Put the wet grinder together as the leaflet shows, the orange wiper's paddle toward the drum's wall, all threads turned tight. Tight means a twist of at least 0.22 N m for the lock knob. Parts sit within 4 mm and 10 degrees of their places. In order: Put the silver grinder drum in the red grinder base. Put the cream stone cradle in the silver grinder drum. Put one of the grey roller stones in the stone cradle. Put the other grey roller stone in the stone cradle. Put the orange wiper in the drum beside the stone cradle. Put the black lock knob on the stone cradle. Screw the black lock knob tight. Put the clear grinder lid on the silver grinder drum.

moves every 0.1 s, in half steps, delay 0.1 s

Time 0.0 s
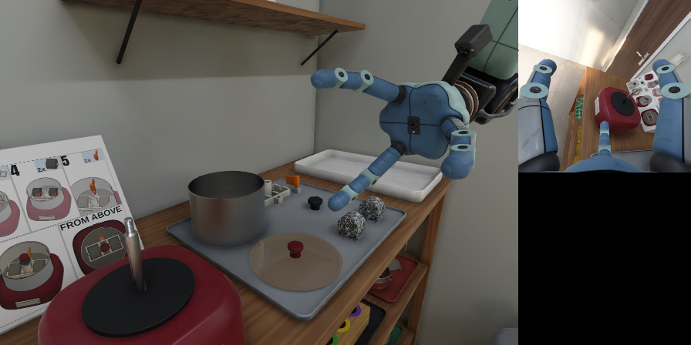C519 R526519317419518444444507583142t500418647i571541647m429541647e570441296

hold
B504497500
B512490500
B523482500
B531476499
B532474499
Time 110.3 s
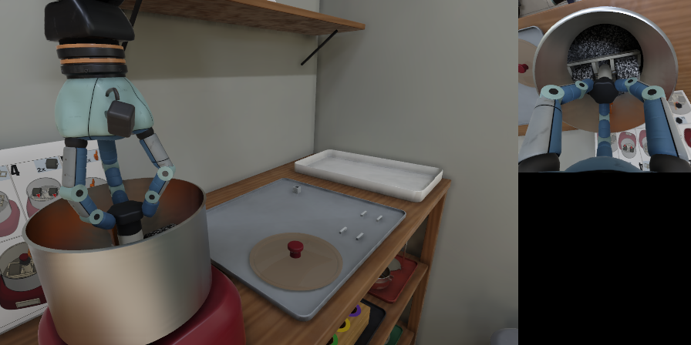C519 R459538328502600501400502509034t500474646i522513647m478512646e533443296

R500498498502604502500
R500498498502606502500
R500498498500604500500
R498498498500604500500m523488488
R498498498502604502500
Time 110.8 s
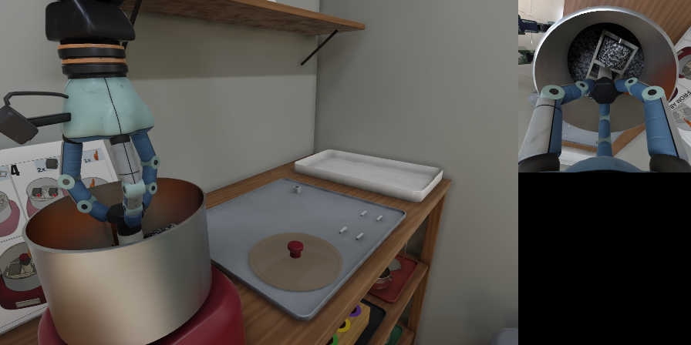C519 R460538328503600500453501588034t500474646i521513647m478512647e533443296

R498498498502604502500
R498498498502604500500
R498498498502604500500
R498498498502604500500
R498498498502604502500
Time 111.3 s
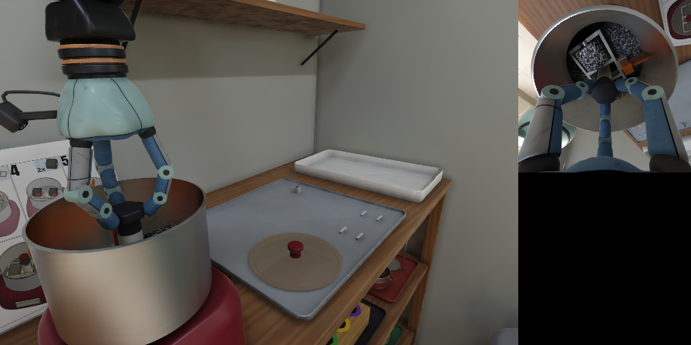C519 R460538327503600501546498589034t500475646i523512647m480514646e534443296

R496498498502604502500
R498498500500598500500i475490488m518483488
R498498500500564500500t500516493i473493488m516479488
Ri471496488m513477489
Ri470497488m512476489
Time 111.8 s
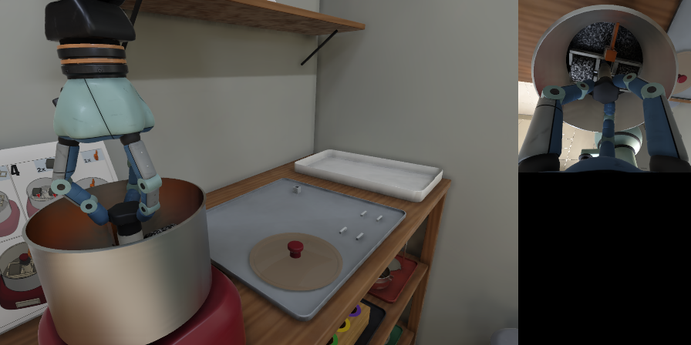C519 R460538327502600501590498543035t500476646i526507647m484519646e534443296

Ri470498488m512474489
Rt500512495i477495491m512482491
Rt500504499i492499498m504494498
Rt500499500i501500500m499500500
Rt500497500i503502500m498501500
Rt500495500i505503500m496501500
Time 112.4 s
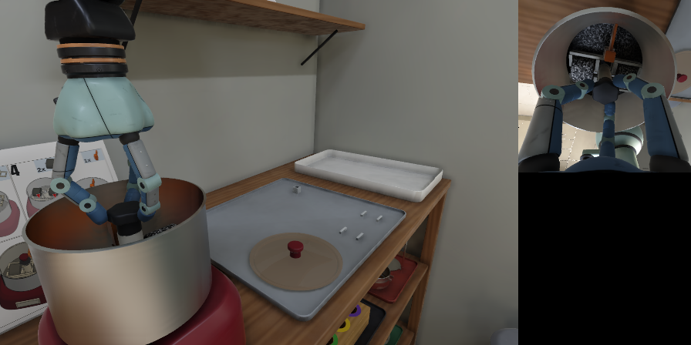C519 R459538327502600501590498543039t500474647i527507647m482521647e534443296

R500500500t500491500i505507500m491501500
Rt500494500i502507500m490498500
Rt500497500i500506500m492497500
Ri498503500m496496500
hold
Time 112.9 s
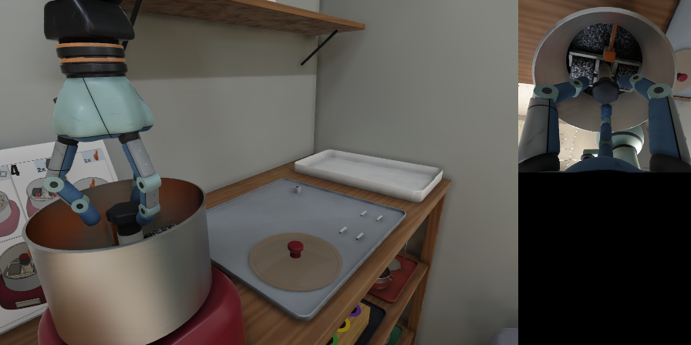C519 R459538327502600501591498542052t500466647i530516647m472518647e534443296

hold
hold
hold
R500502500
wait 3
R502476502502498502500
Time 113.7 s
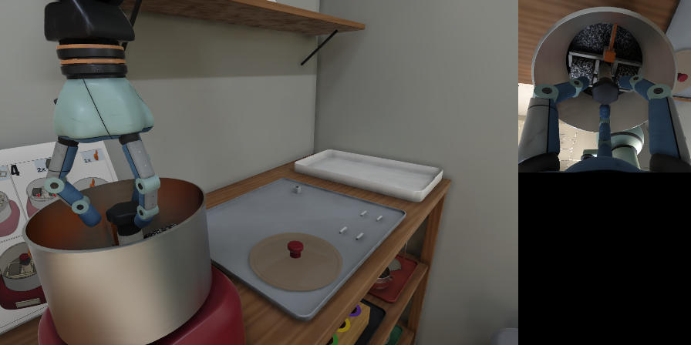C519 R459538327502600501591498542051t500466647i529516647m471517647e534443296

R506452504504492506500t500504500i497499499m503498500
R523444515510482510500t500505499i493497498m506496498
R539452530515476513500t500503500i497499500m502498500
R552470544517474515500t500506499i492495498m507495498
R558486551519472515500t500500501i501501501m499501501
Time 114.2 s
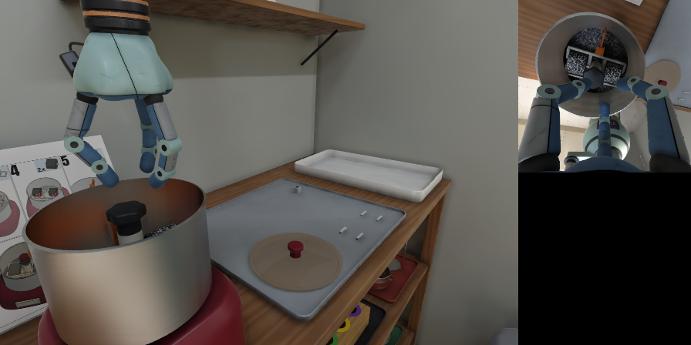C519 R467527334491599510582502557040t500471646i524514646m475514646e547437292

R562500551519472513500
R563510553519472511500m497502501
R565518555518472509500
R565524555518472507500
R565532557518470505500
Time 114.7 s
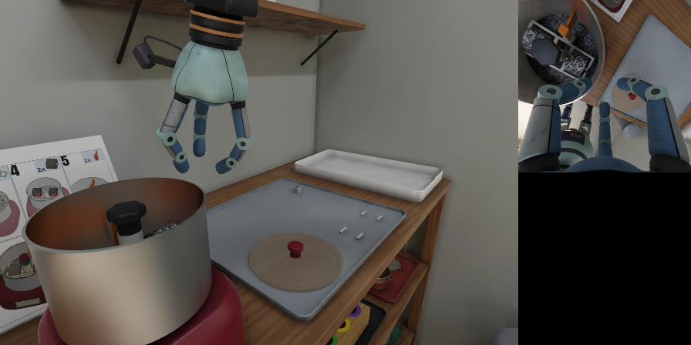C519 R484530348476595522564498577043t500470647i525515647m474515646e561432286

R565536557518468505500
R565542557518468503500
R565550557516468499500
R563558557514466497500
R563564557512464495500
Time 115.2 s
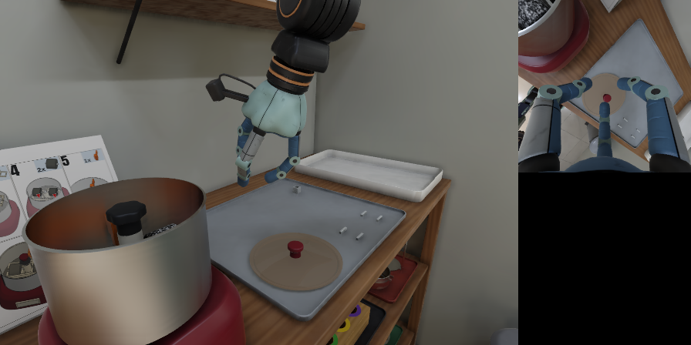C519 R501542364467591526538488592043t500470647i525515647m474515646e561433289

R559570553510464494500
R552574550510466494500
R546582542506466492500
R540588536504464490500
R529590531504464490500
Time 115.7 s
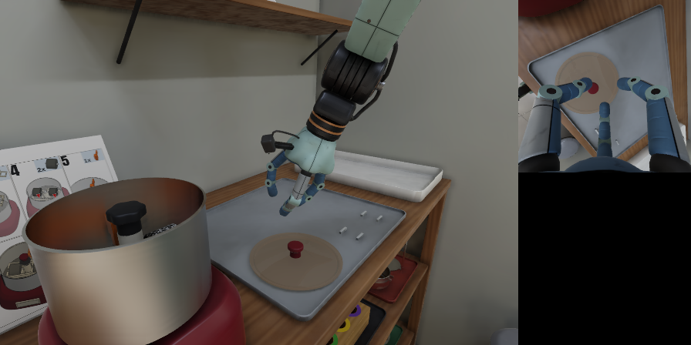C519 R515563376465592519506482598043t500470647i525515647m474515646e554439309

R521590523502466492500
R511574512500472494500
R504552506500480494500
R502526500
R500508498
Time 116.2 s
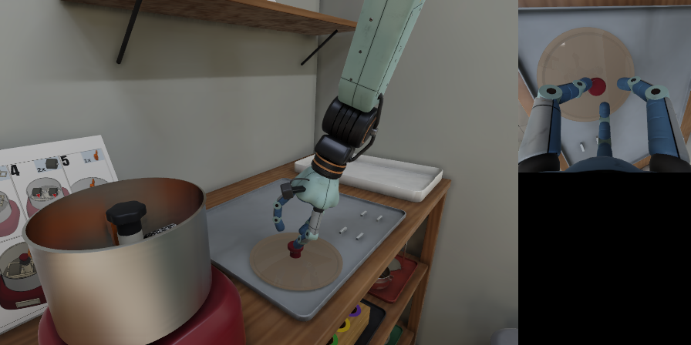C519 R518580379466593511484483597043t500470647i525515647m474515646e550448325

hold
R500500500
R500502500
R500516498
R500530496
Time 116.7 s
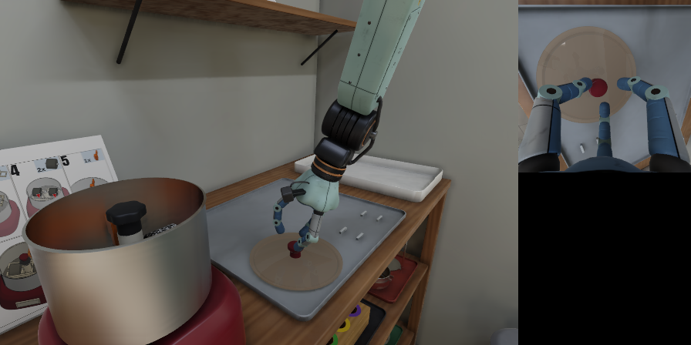C519 R518582378466593511484482597043t500470647i525515647m474515646e550449325

R502534498
R502532500
R500518500
hold
Rt500499500
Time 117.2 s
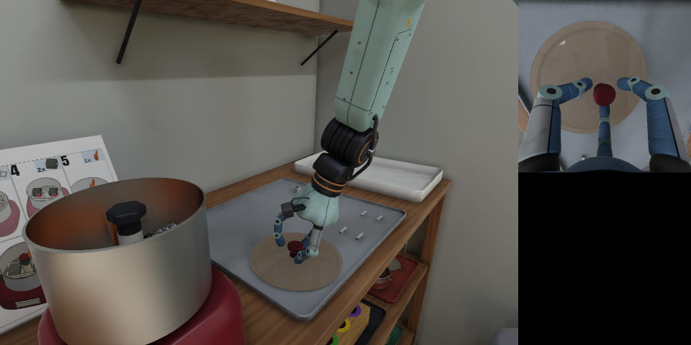C519 R518588378466593511484483597043t500471647i525515647m474515646e548453329

Rt500505500i495497500m504498500
hold
Rt500505500i495497500m504498500
Rt500505500i495497500m504497500
Rt500505500i495497500m504497500
Rt500505500i495497500m504498500
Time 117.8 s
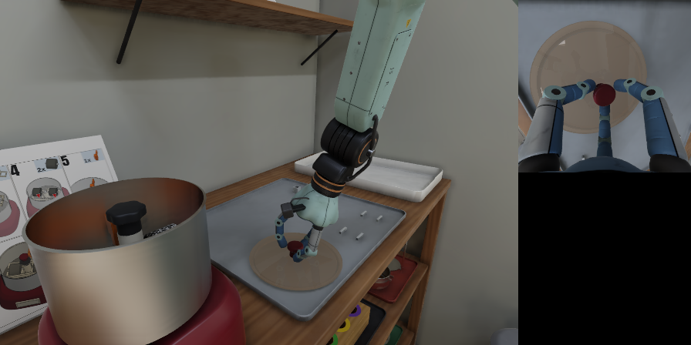C519 R518588378466593511484482597030t500478647i519511647m479512647e548453329

Rt500505500i499499500m504498500
Rt500500499m504498500
Rt500503499i496497498m502499499
Rt500506497i490494496m506496497
Rt500508497i489493495m507496496
hold
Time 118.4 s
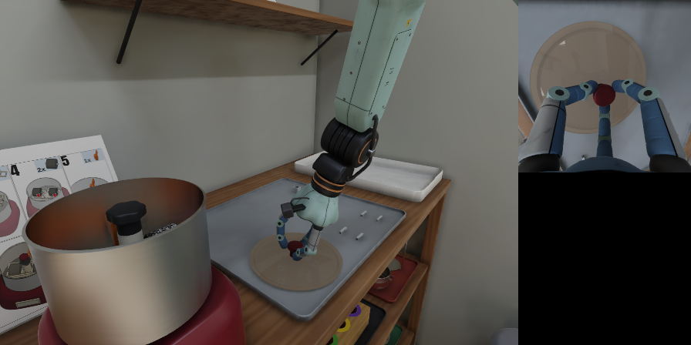C519 R518588378466593511484482597024t500481647i517510647m482510647e548453329

Ri491494496
hold
hold
R500478500
R500452498
R500428496
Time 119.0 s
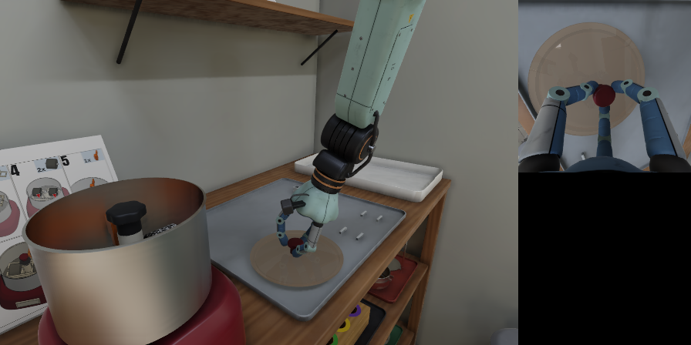C519 R518583378466593511484482597023t500481647i517510647m482510646e549450326

R496412494
R492400492500502500500t500508497i490493495m509496496
R487396489t500509496i489492494m510495495
R481396483500502500500i488492494
R475400477
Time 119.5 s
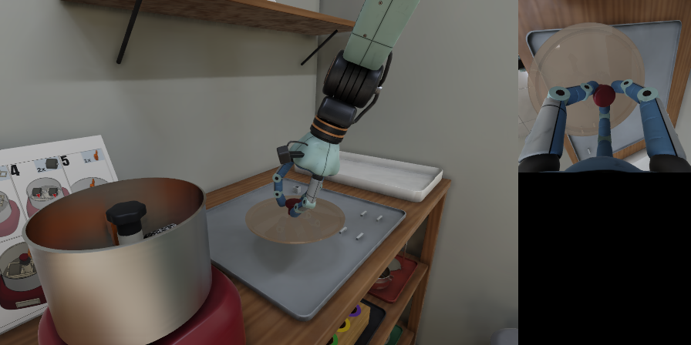C519 R516557375466593512485482597022t500482646i517510647m483510646e555438307

R467402472498502500500
R460406466
R454414460500502502500
R448420454500502502500
R441428447498502500500
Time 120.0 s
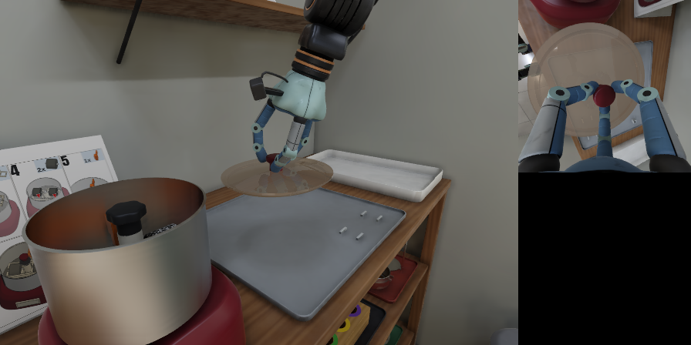C519 R504532366467593513487481597022t500482646i517510647m483510646e561433289

R435436443498502500500
R429448439
R427456435498502502500
R425468433
R423476431498502502500
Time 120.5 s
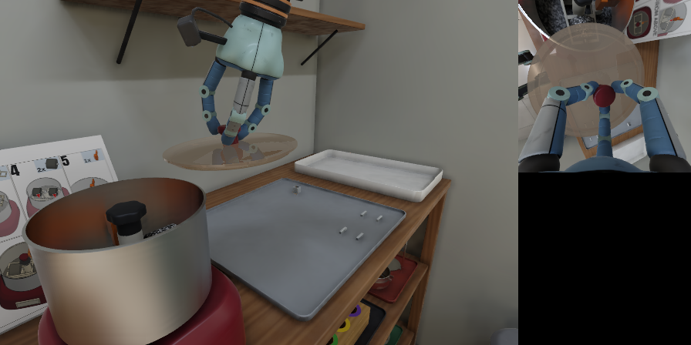C519 R485519349467593514489482598022t500482646i517510647m483510646e565432283

R421488432498502500500
R421500432498502500500
R421516434500502502500
R427528435500502502500
R446538452
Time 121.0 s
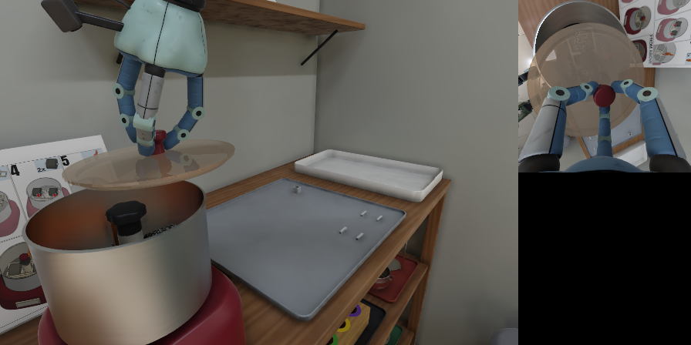C519 R464520331468593515491481598022t500482646i517510647m483510646e559433286

R467542472498502502500
R487528489
R498508496
hold
hold
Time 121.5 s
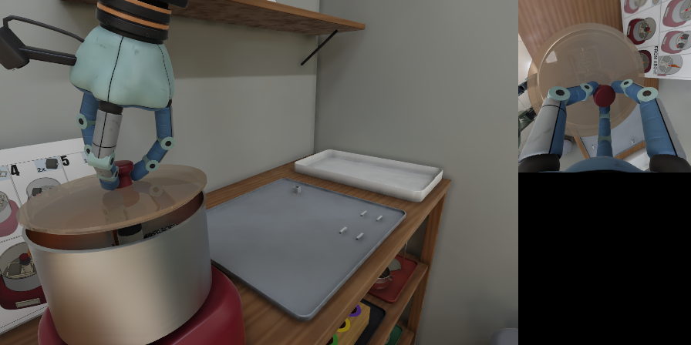C519 R459526327467593515492482598022t500482646i517510647m483510646e555434288

R500506502500500504500
R500514502502500508500
R502516500
R500514500
R500514500500500502500i488491493
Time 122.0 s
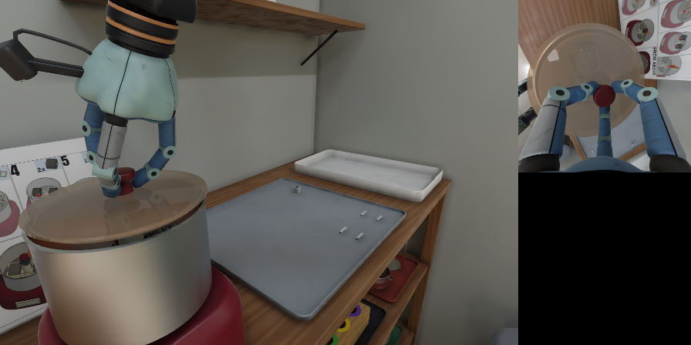C519 R459529327464592515493481598022t500482646i517510647m483510646e555434288

R500512500
R500506500
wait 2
R500502500t500504498i494496497m505497498
Rt500499500i499500500m501500500
Rt500498500i502501500m498501500
Rt500496500i503502500m496502500
